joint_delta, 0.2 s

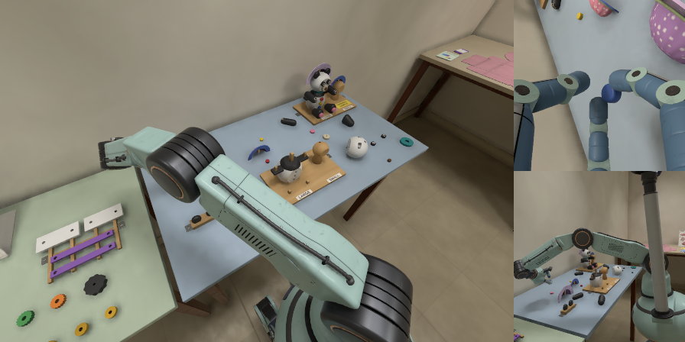R joints -28 57 57 -56 92 -52, 588 97 132, 9 -86 -51, -6 50 -86, 20, tips 0 -18 145, 17 9 146, -15 8 146. Torso joints 273. Base. Head -31 52. Camera 37 172 675, 53 -32 -79, -51 -86 0

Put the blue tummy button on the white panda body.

R500498504500498501499t500500500i498499500m502500500 B499495500 E500500
